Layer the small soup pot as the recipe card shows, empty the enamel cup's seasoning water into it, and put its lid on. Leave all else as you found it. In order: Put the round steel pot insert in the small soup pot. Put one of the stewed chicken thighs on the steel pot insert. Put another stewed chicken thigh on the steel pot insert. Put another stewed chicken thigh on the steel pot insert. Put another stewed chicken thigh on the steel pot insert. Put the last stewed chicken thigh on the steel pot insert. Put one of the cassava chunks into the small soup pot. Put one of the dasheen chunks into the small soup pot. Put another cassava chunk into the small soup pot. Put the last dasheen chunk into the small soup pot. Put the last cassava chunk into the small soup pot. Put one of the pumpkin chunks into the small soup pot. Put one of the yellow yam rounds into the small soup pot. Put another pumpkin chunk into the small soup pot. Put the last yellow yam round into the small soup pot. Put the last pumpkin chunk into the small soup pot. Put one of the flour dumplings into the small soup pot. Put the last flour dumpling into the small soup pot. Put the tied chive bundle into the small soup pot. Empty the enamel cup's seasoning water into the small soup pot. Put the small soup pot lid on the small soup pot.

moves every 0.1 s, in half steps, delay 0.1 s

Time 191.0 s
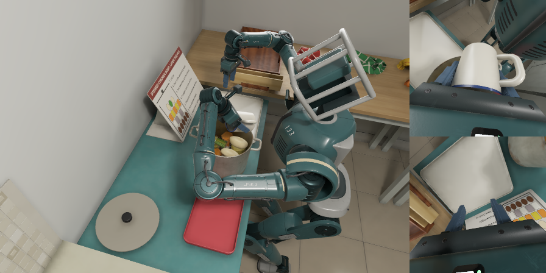C546 R533687519500600500448500415057e595653556 L542683446560576523536500407081e508674367

L454468406491494523500
L450480401490494525500
L449492397488496526500e526474421
L449500397487496524500e536464413
L447504396488494526500e548454405
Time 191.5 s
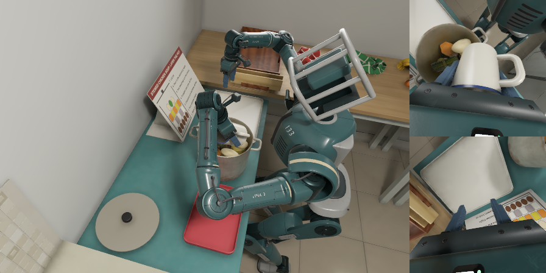C546 R533687519500600500448500415057e595653556 L528678418539590518541500409081e514665343

L447506398488494526500e556456410
L449506395486494526500e558466419
L449504395485494524500e560472427
L447504396485494524500e560482433
L447506398487496524500e558490442
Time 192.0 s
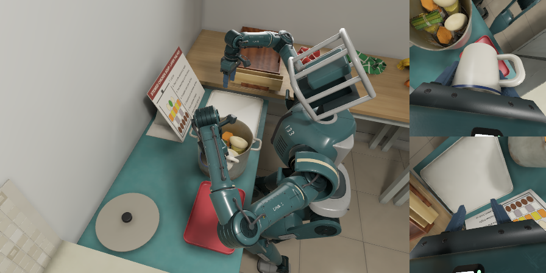C546 R533687519500600500448500415057e595653556 L516679394519598509546500411081e527657325

L447506396486496526500e553504448
L449504395486494526500e546516453
L449508397485494524500e541526459
L447516398485494524500e542526463
L450528399484494525500
